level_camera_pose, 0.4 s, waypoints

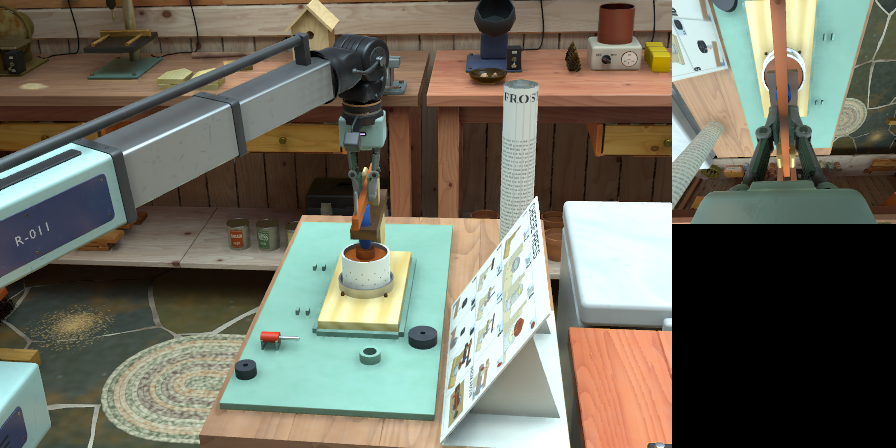R 22 578 1415, 0 100 0, -99 0 16, 10. Base. Camera 1487, -2 41 91, 100 5 0
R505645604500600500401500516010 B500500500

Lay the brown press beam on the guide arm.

R505645604500600500401500515023
